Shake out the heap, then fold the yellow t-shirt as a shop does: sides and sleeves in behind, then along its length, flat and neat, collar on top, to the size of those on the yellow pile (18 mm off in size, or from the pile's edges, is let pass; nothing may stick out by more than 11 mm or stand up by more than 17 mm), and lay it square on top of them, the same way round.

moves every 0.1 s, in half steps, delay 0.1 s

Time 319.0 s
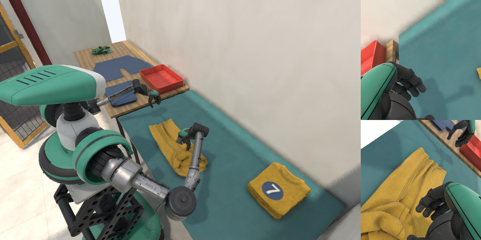C542 R503700420500600500446500584038t515520624i521573625m504573625r487574621l472576609e497662321 L454705519500600500427500432039t515480624i521427625m504426625r487426622l473424609e356687488

hold
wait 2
R500508500t500496500i500504500m500504500r500504500l500504500
R498516501501500502500t500494500i500506500m500506500r500506500l500506500
R496526502t500495500
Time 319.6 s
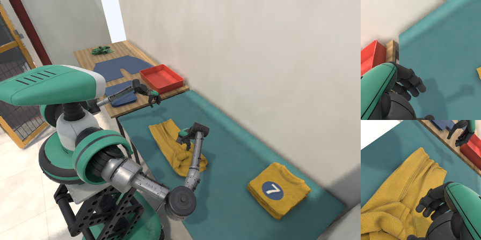C542 R503700420500600500446501584040t515519624i521574625m504574625r487575621l472577609e497662321 L454705519500600500427500432039t515480624i521427625m504426625r487426622l473424609e356687488

R496532502
R496540502
R496548502
R498550501502500499500
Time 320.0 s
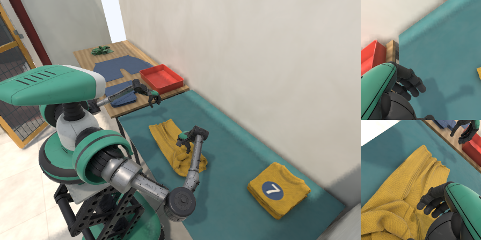C542 R503707420500600500446500584050t515514624i521579625m504579625r487580621l472582609e497664321 L454705519500600500427500432039t515480624i521427625m504426625r487426622l473424609e356687488

R500550500
R500544500
R500536500
R500526500
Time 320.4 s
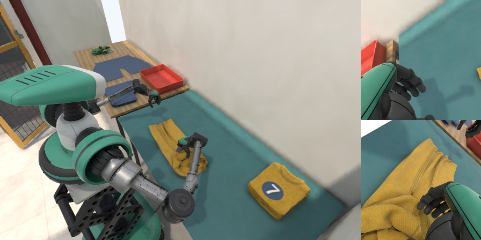C542 R503717421500600501446499584050t515514624i521579625m504579625r487580621l472582609e495667322 L454705519500600500427500432039t515480624i521427625m504426625r487426622l473424609e356687488

R499520498
hold
R498504501
hold
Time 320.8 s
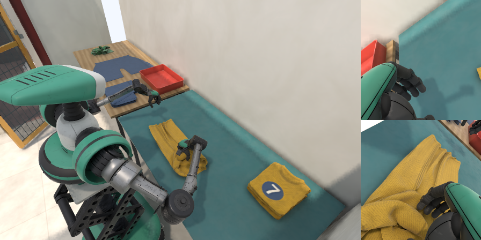C542 R503721421500600501446499584050t515514624i521579625m504579625r487580621l472582609e495669322 L454705519500600500427500432039t515480624i521427625m504426625r487426622l473424609e356687488

Rt500507500i500495500m500495500r500495500l500494500
hold
Ri500495500m500495500r500495500l500494500
Rt500504500i500495500m500495500r500495500l500494500
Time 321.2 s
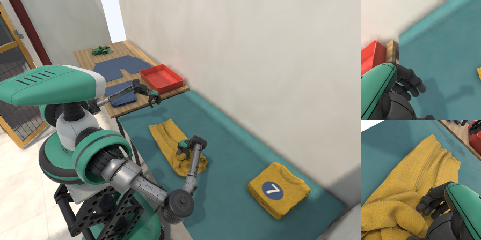C542 R503721421500600501446499584041t515519625i521575625m504575625r487576621l472577609e495669322 L454705519500600500427500432039t515480624i521427625m504426625r487426622l473424609e356687488

Rt500504500i500495500m500495500r500495500l500494500
Rt500504500i500496500m500495500r500495500l500495500
Rt500504500i500495500m500495500r500495500l500495500
Rt500505500i500496500m500495500r500495500l500495500
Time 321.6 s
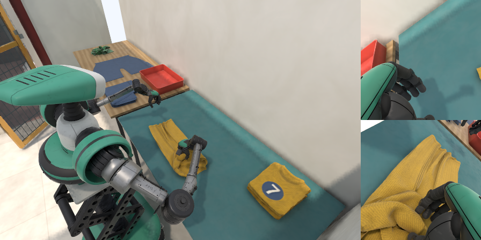C542 R503721421500600501446499584031t515524625i521570625m504570625r487570621l472570609e495669322 L454705519500600500427500432039t515480624i521427625m504426625r487426622l473424609e356687488

Rt500505500i500495500m500495500r500495500l500495500
Rt500505500i500495500m500495500r500495500l500495500
Rt500505500i500495500m500495500r500495500l500495500
Rt500505500i500495500m500495500r500495500l500495500
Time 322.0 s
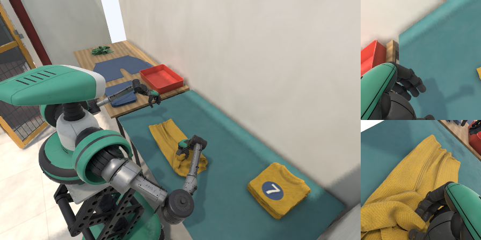C542 R503721421500600501446499584019t515530625i521564625m504563625r487564621l472564609e495669322 L454705519500600500427500432039t515480624i521427625m504426625r487426622l473424609e356687488

Rt500505500i500495500m500495500r500495500l500495500
Rt499505500i500495500m500495500r500495500l500495500
Rt499505500i500495500m500495500r500495500l500495500
Rt500505500i500495500m500495500r500495500l500495500
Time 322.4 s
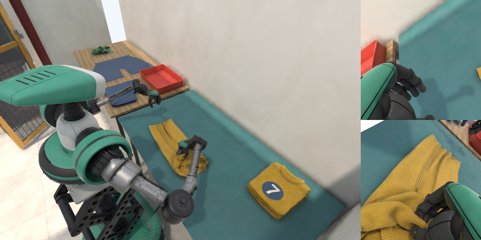C542 R503721421500600501446499584005t515536625i521557626m504556625r487557622l472557609e495669322 L454705519500600500427500432039t515480624i521427625m504426625r487426622l473424609e356687488

Rt500506500i500494500m500495500r500495500l501495500
Rt500506500i500494500m500494500r500495500l501495500
Rt500508499i500493498m500494499r500495500
Rt500507498i500495498m500498499r500496500
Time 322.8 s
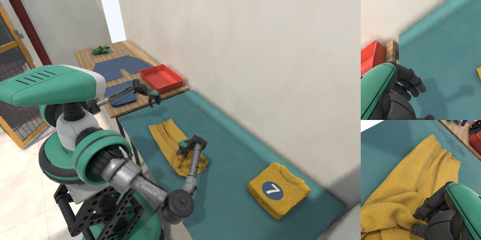C542 R503721421500600501446499584000t515538626i521553626m504551626r487550622l473550609e495669322 L454705519500600500427500432039t515480624i521427625m504426625r487426622l473424609e356687488

Rt502520493i499489496m501495497l500499500
Rt504534485i498484493m501491495
Rt506543478i497479490m501488494
hold
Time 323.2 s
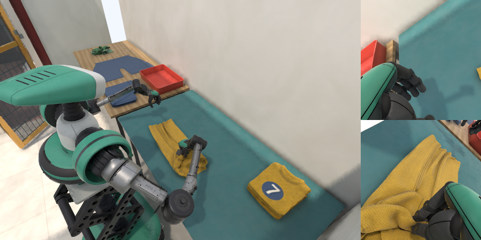C542 R503721421500600501446499584000t513539626i521550625m504550626r487547622l473549609e495669322 L454705519500600500427500432039t515480624i521427625m504426625r487426622l473424609e356687488

Ri498479490
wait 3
R504496498501500502500
R506490499504500503500
R513486498507500505500
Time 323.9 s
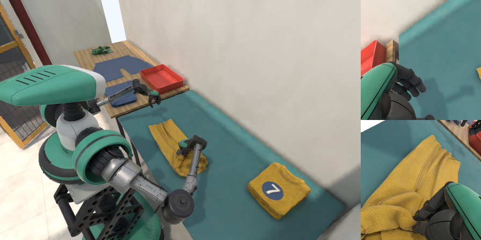C542 R503721421499600501446499584000t513541625i521550625m501550626r487547622l473549609e495669322 L454705519500600500427500432039t515480624i521427625m504426625r487426622l473424609e356687488

R515486495510500506500
R519492493513500509500
R521498492517500512500
R521502489520500513500
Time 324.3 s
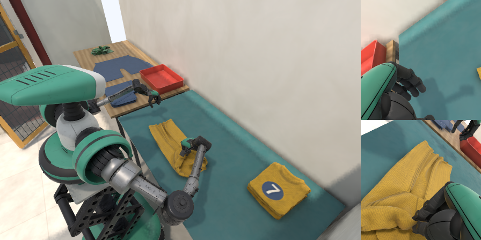C542 R506717420495600508446490584000t513541625i521549625m501550626r487547622l473549609e494668320 L454705519500600500427500432039t515480624i521427625m504426625r487426622l473424609e356687488

R524504486521500514500
R524504486521500514500
R522506487521500514500
R521512488521500514500
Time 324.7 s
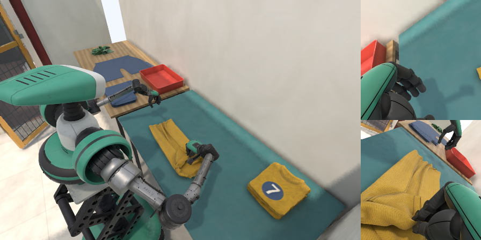C542 R510717418485596523448472581000t513541625i521549625m502550626r487547622l473549609e493669317 L454705519500600500427500432039t515480624i521427625m504426625r487426622l473424609e356687488

R519516488520500513500
R515516490516500510500
R510512493513500507500
R503508496
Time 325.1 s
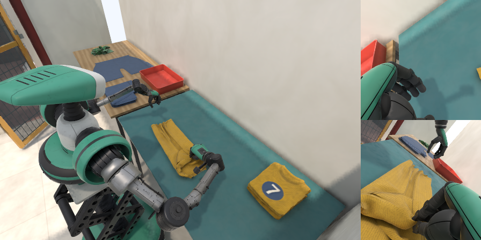C542 R514719416476590537452456576000t513541625i521549625m501550626r487547622l473549609e490673317 L454705519500600500427500432039t515480624i521427625m504426625r487426622l473424609e356687488

hold
R500502500
hold
hold
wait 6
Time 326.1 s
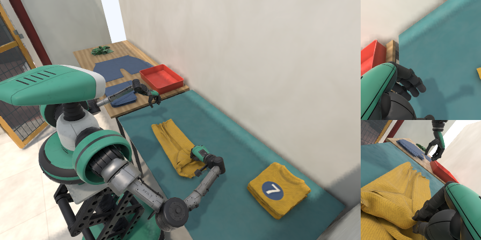C542 R515720416475588539452453574000t513541625i521549625m501550626r487547622l473549609e490674318 L454705519500600500427500432039t515480624i521427625m504426625r487426622l473424609e356687488

L502502495500504500500l500499500
L504502489500510500500
L504502482500514500500
L506502477500520500500
L509502469500526500500
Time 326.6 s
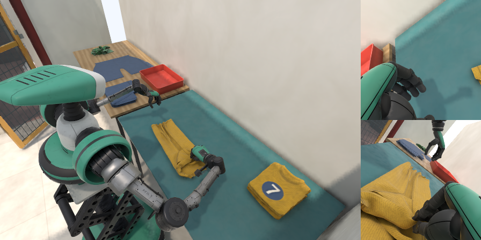C542 R515720416475588539452453574000t513541625i521549625m501550626r487547622l473549609e490674318 L455705517500600500422500437039t515480624i521427625m504426625r487426622l473423609e356687488

L512502465500528500500
L513502460500530500500
L513502460500532500500
L513502458499532498500
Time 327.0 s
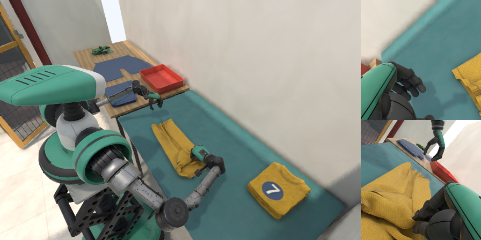C542 R515720416475588539452453574000t513541625i521549625m501550626r487547622l473549609e490674318 L457705508500600501410500457039t515480624i521427625m504426625r487426622l473423609e356687488

L514502457497532499500
L513504455498530501500
L514502457500530500500
L513502455500530500500
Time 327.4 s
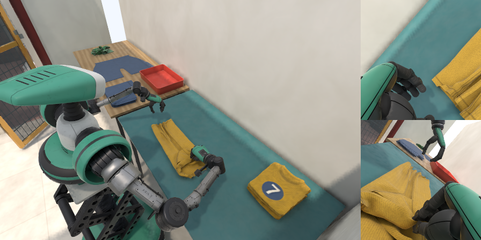C542 R515720416475588539452453574000t513541625i521549625m501550626r487547622l473549609e490674318 L460705500500600500403500477039t515480624i521427625m504426625r487426622l473423609e357687488

L513502455500532500500
L514502453499532498500
L514504453497530499500
L514504453498530501500
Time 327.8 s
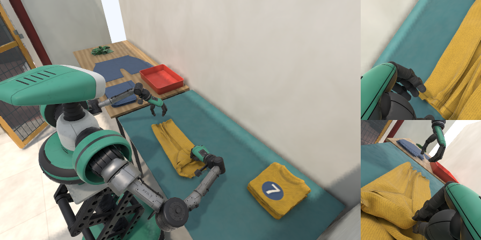C542 R515720416475588539452453574000t513541625i521549625m501550626r487547622l473549609e490674318 L463705490500600500400500500039t515480624i521427625m504426625r487426622l473423609e359687488

L516502452500532500500
L515504450500532500500
L514504448500530500500
L515504445499530498500
